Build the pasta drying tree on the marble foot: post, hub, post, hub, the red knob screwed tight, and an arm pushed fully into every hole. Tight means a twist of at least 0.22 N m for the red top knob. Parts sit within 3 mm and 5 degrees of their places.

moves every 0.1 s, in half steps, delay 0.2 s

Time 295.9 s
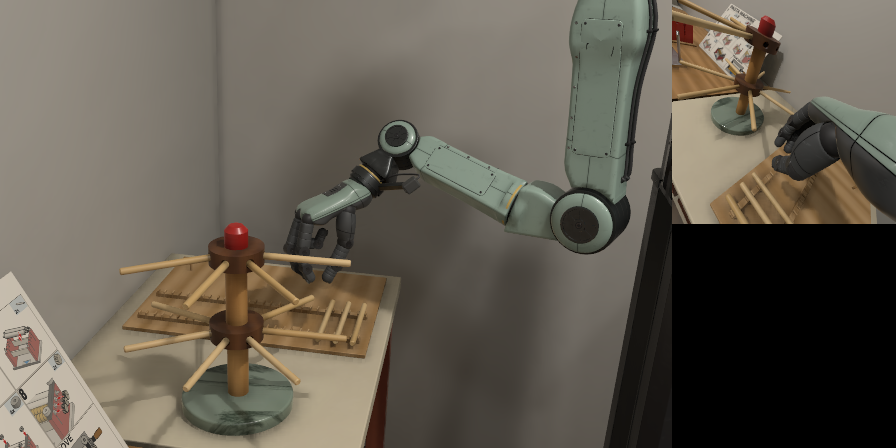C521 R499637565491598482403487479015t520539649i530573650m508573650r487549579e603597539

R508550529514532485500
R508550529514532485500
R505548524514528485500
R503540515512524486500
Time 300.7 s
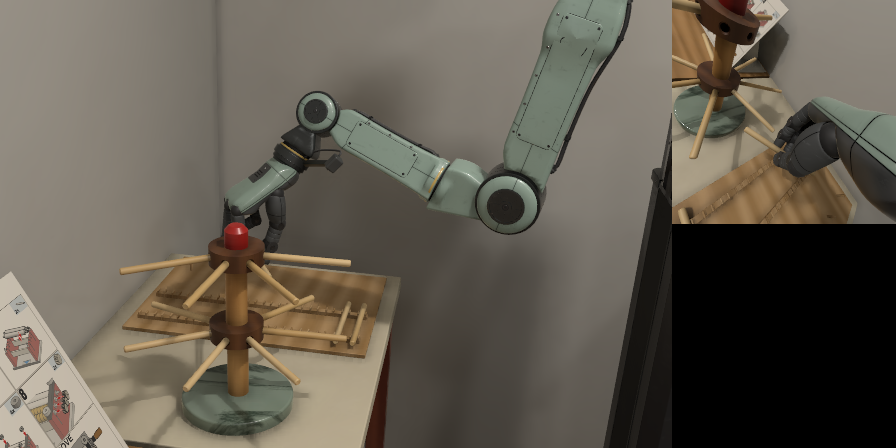C521 R469627564503600499409502459005t520545648i530569650m508569650r487551568e570594553

R442456449497466503500
R443456445497466505500
R446456442497464505500
R449454436495464505500
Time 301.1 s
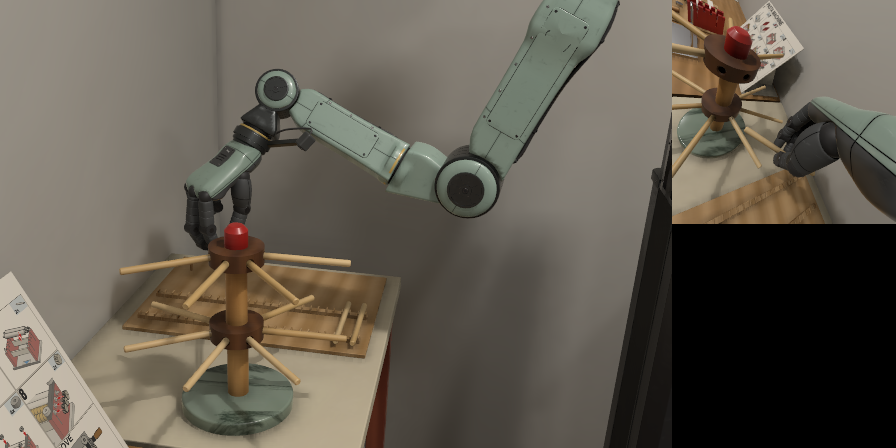C521 R456618552501600497423499436005t520545648i530569650m508569650r487551568e554588556

R453456431495466503500
R457458430497468503500
R469468439497474503500
R485480453497480503500
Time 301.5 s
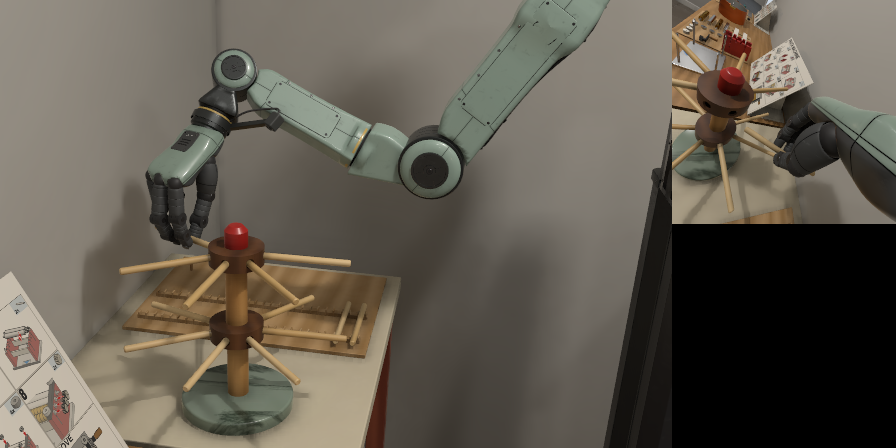C521 R445608538499600495443496418005t520545648i530569650m508569650r487551568e539580554

R495490476
hold
hold
hold
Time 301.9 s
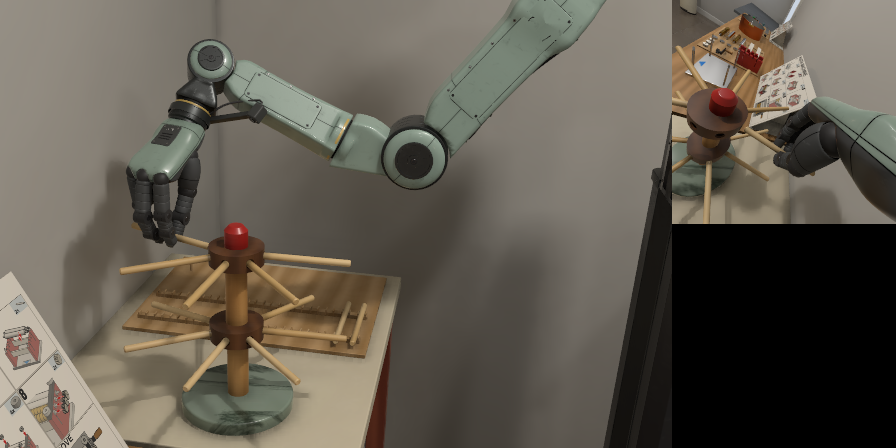C521 R443606531499600494450494413005t520545648i530569650m508569650r487551568e535578552

R505502497500498500500
R512502493
R517500490
R521500489
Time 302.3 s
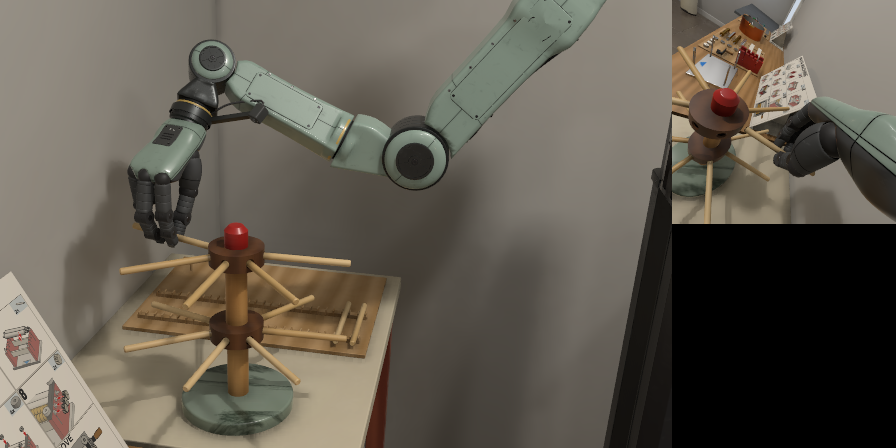C521 R444606530498600494451494413005t520545648i530569650m508569650r487551568e536579552

R521500489
R522502487
R517500490t502517494i498490496m500491495
R512500493
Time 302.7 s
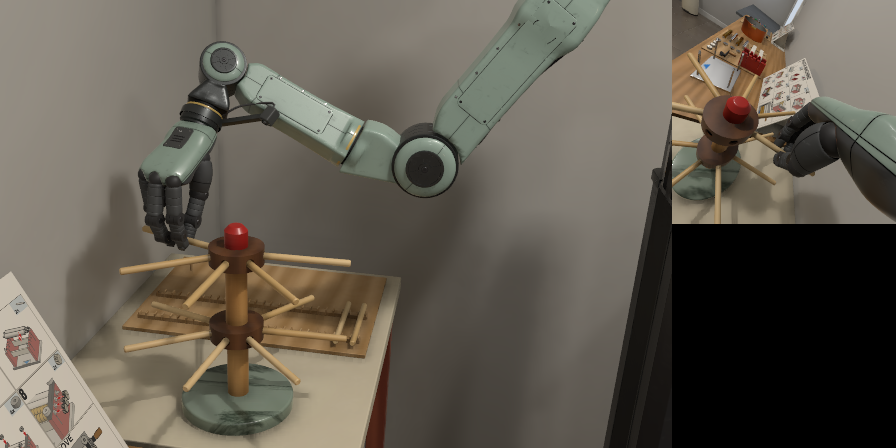C521 R448606528498600494451494413005t520545648i530569650m508569650r487551568e539581551

hold
hold
hold
Rt501509497i499495498m499496498
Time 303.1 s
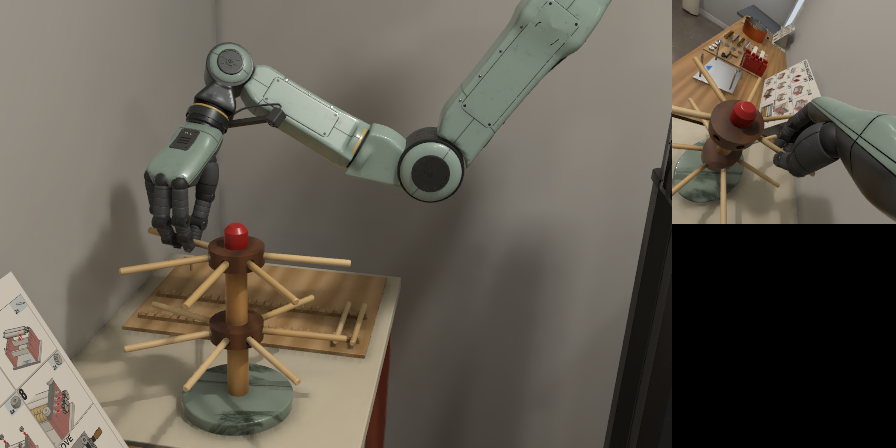C521 R450606527498600494451494413004t520545648i530568650m509568649r487551568e541582550

Rt499500500i500499500m500499500
Rt500499500i500501500m500501500
hold
Rt501500500i500501500m500501500
Ri500501500m500501500
